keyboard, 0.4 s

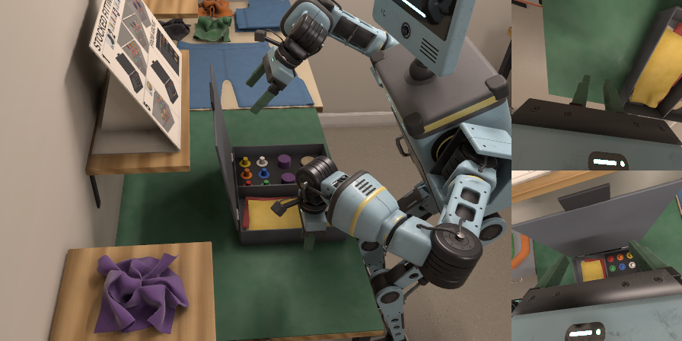R 20 750 1114, -59 80 -6, -10 0 100, 110. L 157 969 825, 0 100 -1, -10 1 100, 26. Base. Camera 1126, 2 67 74, 100 -3 0

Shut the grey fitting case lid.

R> a49 r33 s3 j4
